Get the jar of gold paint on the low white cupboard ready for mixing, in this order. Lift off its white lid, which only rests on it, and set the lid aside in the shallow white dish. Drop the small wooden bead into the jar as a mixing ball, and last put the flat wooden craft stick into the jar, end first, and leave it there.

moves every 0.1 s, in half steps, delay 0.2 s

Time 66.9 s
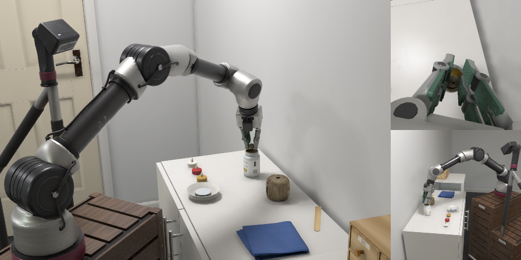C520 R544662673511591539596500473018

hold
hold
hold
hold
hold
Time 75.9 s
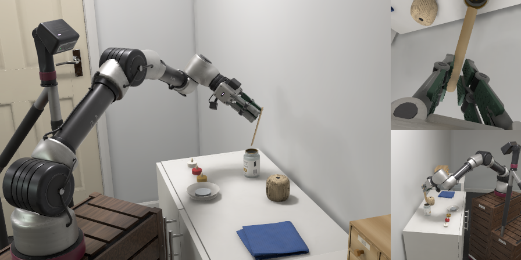C520 R545635669573558464544500590017

hold
R497520501
R496544503
R494560503
R490558502
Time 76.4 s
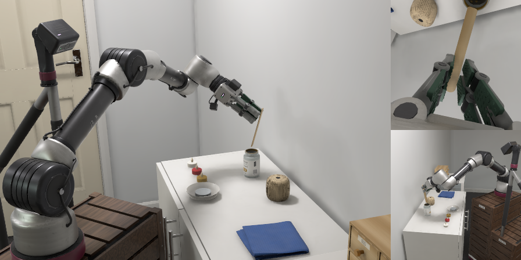C520 R546637669573559464544500590017

R487556503501498503500
R487556503
R489552503
R489546503
R492534503
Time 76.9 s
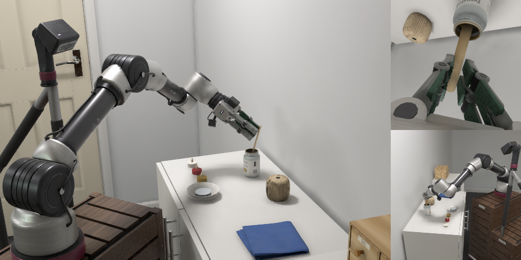C520 R544653670573559465543500590017

R493524501
R496510500
hold
hold
hold
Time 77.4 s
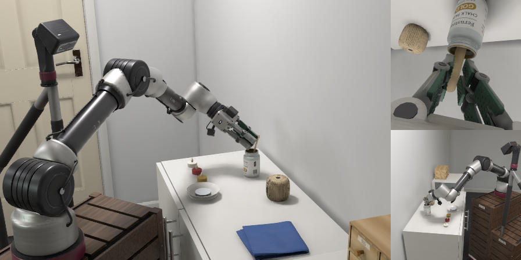C520 R543660671573559465543500590017

hold
hold
hold
hold
hold
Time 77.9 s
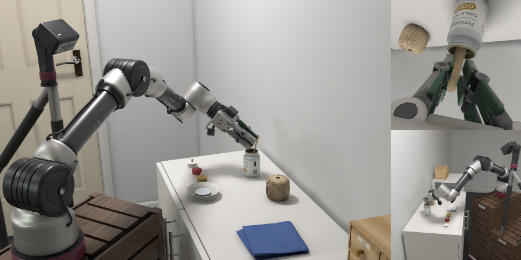C520 R543660671573559465543500590017

R496496498501500498529
hold
hold
R498496499
hold
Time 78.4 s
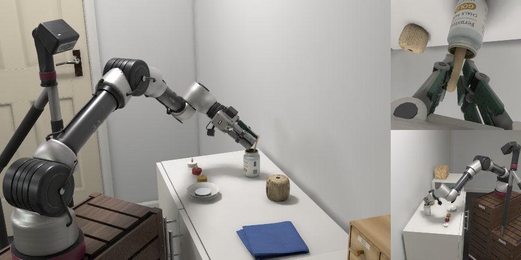C520 R542660671573559465543500590017

hold
hold
hold
R493492501
R478478509
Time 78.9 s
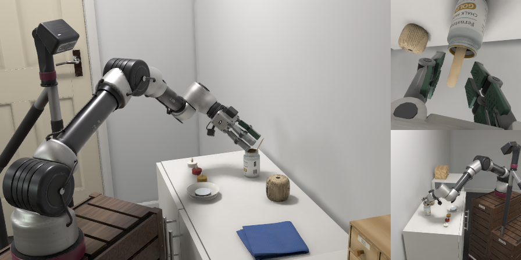C520 R543660671573559465543500590046

R459460519500500500540
R444440525500500500540
R439426527500500500540
R442416524500502500540
R449412521500500500540
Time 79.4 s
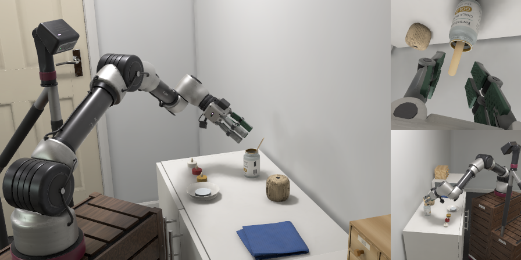C520 R535652675573559465543500590046

R460420516500500500521
R470434509
R484464505
R492484503
hold
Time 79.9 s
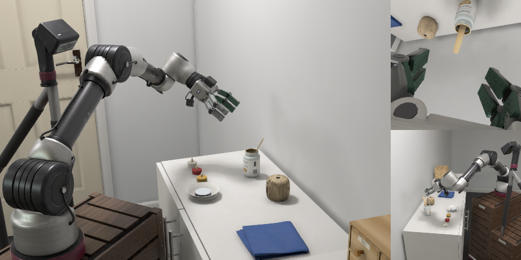C520 R525634679573559466543500590090

hold
hold
hold
hold
hold
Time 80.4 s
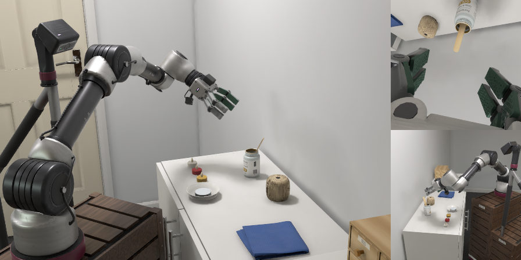C520 R524633680573559465543500590090

hold
hold
hold
hold
hold
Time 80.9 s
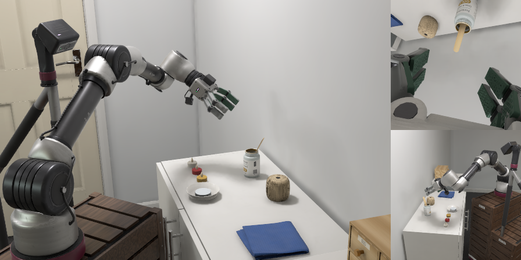C520 R524633680573559465543500590090

hold
hold
hold
hold
hold
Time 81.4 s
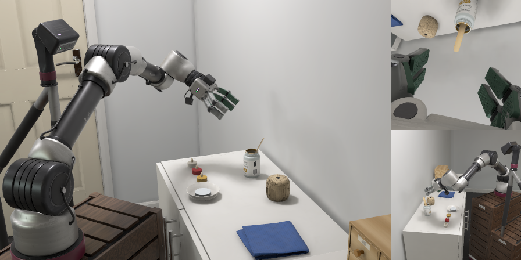C520 R524633680573559465543500590090

hold
hold
hold
hold
hold
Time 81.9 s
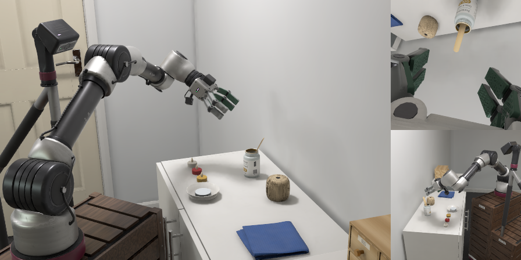C520 R524633680573559465543500590090

done
